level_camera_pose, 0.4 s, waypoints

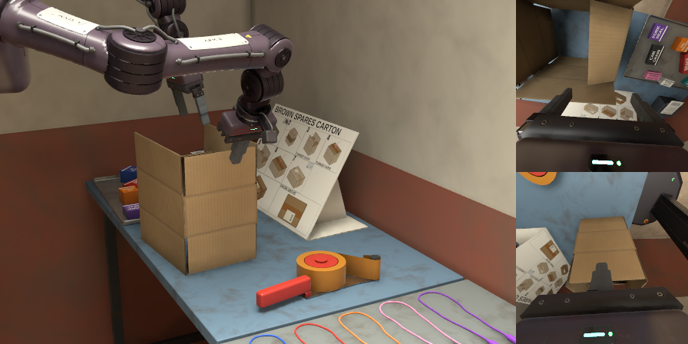R -51 411 1434, -27 85 45, -86 0 -52, 0. L -163 375 1688, 21 97 12, -52 0 85, 110. Base. Camera 1511, 0 30 96, 100 1 0
R487603609473585545414500448000 L459594672521597512448500585110 B500500500

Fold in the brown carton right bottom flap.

R487603609472585545415500448000 L456610670508600505448500585110
